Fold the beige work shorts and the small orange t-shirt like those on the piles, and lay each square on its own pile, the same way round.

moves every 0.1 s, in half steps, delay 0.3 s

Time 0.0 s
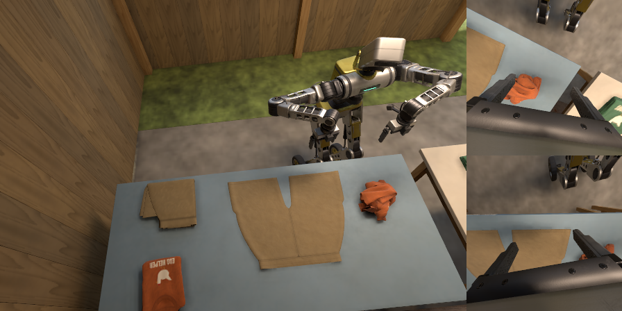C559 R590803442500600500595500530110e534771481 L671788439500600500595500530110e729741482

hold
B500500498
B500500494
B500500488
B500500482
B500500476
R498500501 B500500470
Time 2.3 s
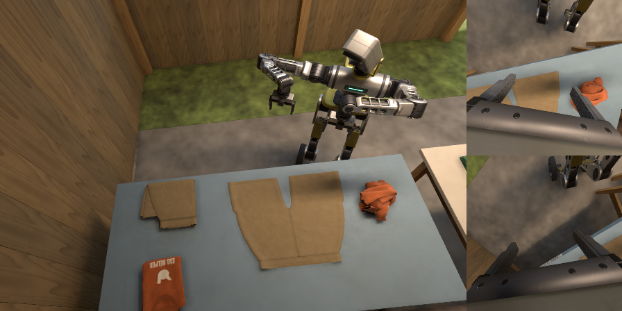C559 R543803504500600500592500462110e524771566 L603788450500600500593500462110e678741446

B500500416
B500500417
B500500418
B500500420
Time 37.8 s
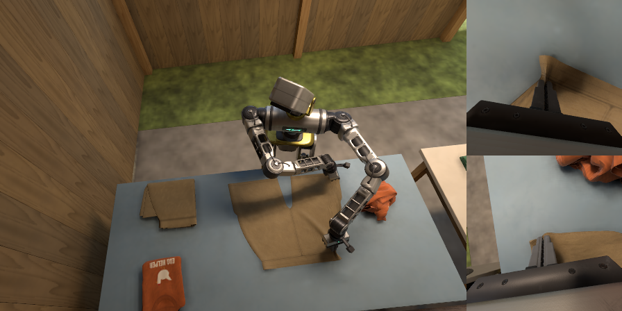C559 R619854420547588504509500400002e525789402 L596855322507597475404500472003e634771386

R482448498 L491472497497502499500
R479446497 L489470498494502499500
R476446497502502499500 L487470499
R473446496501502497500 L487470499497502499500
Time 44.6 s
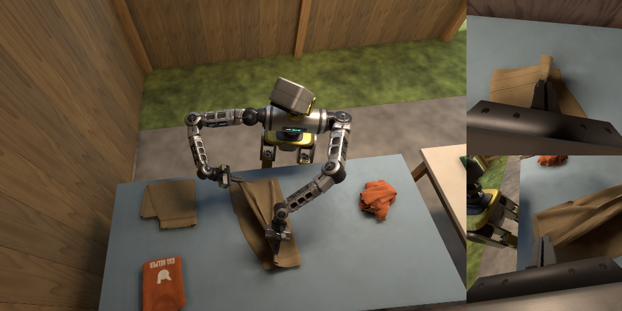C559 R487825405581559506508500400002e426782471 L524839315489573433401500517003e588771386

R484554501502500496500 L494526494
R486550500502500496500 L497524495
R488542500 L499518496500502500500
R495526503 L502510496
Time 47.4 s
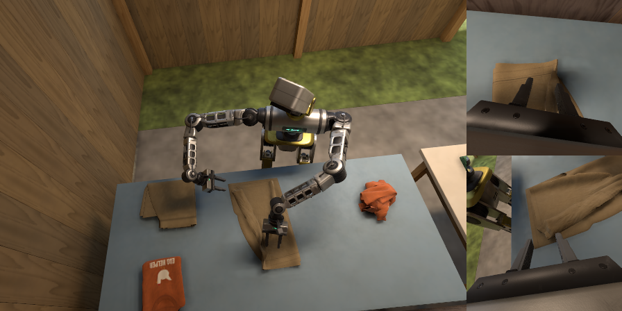C559 R463834403573568505505501400045e426784471 L522832323490578439401500515044e589769386

R479476497499504520500 L551480541509494499500
R482476498499504520500 L554482541511496498500
R483476497499502520500 L554482541511496498500e551470505
R483478497499502517500 L549484537509496499500e546470508
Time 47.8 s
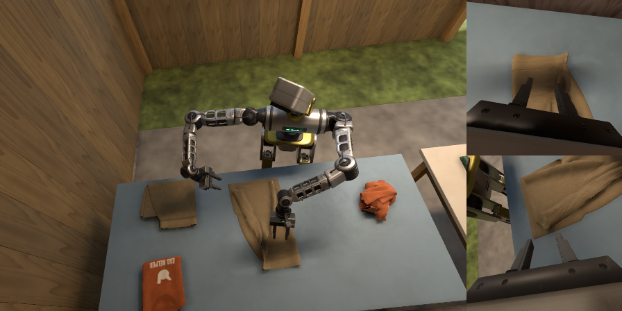C559 R458828402561579502502501400045e426781472 L532827331493582444401500512044e599761385

R492488498499502510500 L530490523
R497496499 L510498508
R499500498
hold
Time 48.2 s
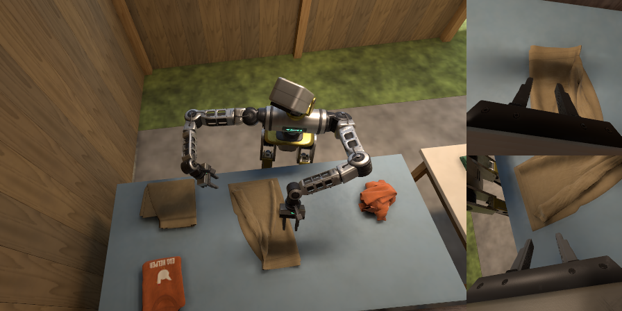C559 R454824401551586501500501400045e426779473 L542824339495586449400500509044e611754385

hold
hold
L495502515500508500540
L492502532498516501540
L490504543497520502540
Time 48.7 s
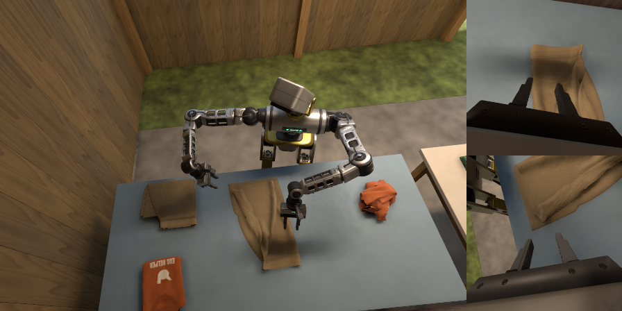C559 R454823401549587500500501400045e426779473 L543823340496586449400501509044e612754386

L486508548497524502525
L482512550497526502500
L479514552497528502500
L473518554495532503500
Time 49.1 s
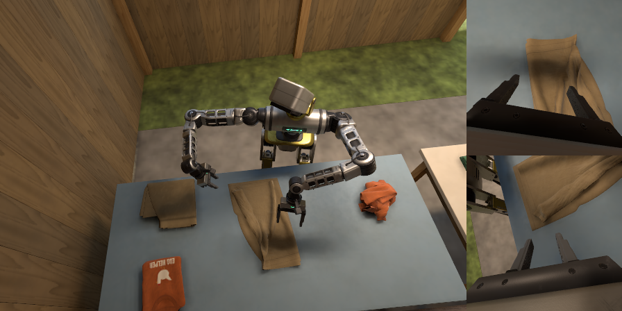C559 R454823401549587500500501400045e426779473 L541824347489585449402500521108e614753386

L469522554495532503500
L467528555497532502500e491508497
L462530556495534503500
L460530552495536503500
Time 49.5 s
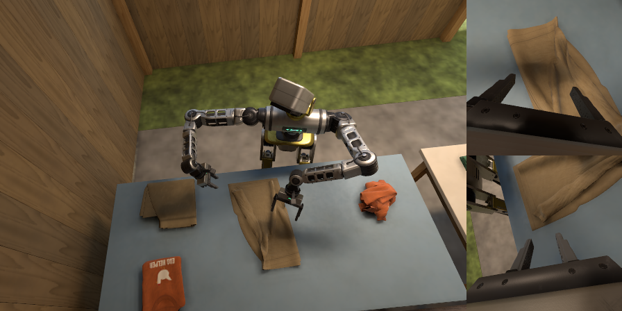C559 R454823401550587500500501400045e426779473 L536828359475583450410499543110e616754386

L461532550495536503500
L461532547495534503500
L459534544497532502500
L457536540497532502500e472524494
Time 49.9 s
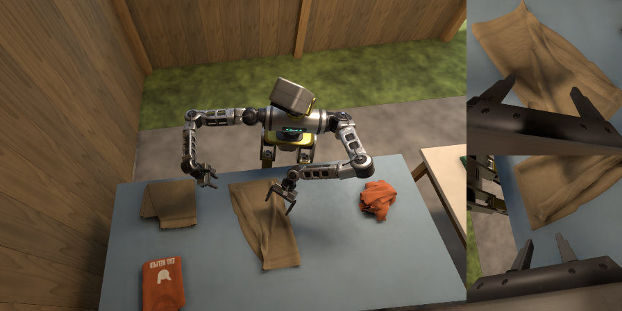C559 R454823401549587500500501400045e426779473 L528834371461581455424499565110e614757385

L456538536498530504500e471526495
L455538530499526503500e471534495
L454540525499524503500e467532498
L459536522499522503500
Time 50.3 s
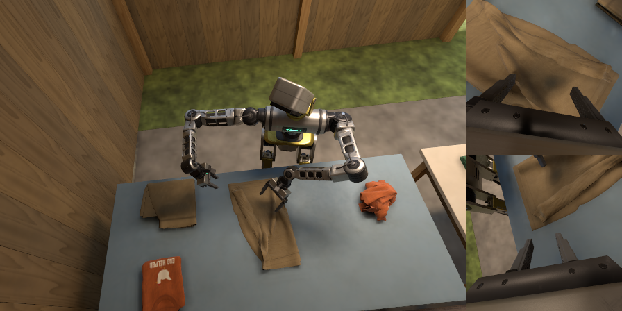C559 R454823401549587500500501400045e426779473 L520841379451579463440500580110e608763383

L466528518499518503500
L482516509499510503500
L495506503
hold
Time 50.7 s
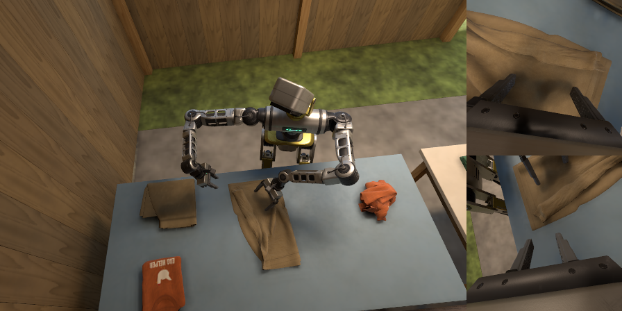C559 R454823401549587500500501400045e426779473 L509850386442577474458500591110e601770383

hold
L488500493
L478500488
L472500487
